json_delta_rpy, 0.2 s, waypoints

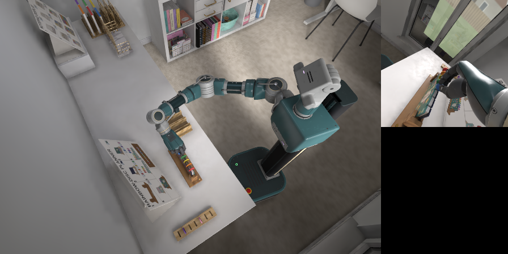R 561 -103 933, -11 23 -97, -34 90 26, 0, tips 15 40 124, 23 53 125, 7 54 125, -10 43 56, -22 42 51. Base. Camera 633 310 1990, -13 -44 -89, -95 32 -1

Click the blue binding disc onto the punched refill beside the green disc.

{"arm": {"position": {"x": -0.4, "y": 0.1, "z": -5.5}, "rotation": {"roll": 0.0, "pitch": 2.7, "yaw": 2.0}, "thumb": {"thumb_x": 1.6, "thumb_y": 14.3, "thumb_z": -5.0}, "index": {"index_x": -1.6, "index_y": -7.0, "index_z": -2.8}, "middle": {"middle_x": -0.8, "middle_y": -7.8, "middle_z": -3.9}, "ring": {"ring_x": 0.2, "ring_y": -0.6, "ring_z": 0.3}, "little": {"little_x": 0.5, "little_y": -0.4, "little_z": 0.3}}}
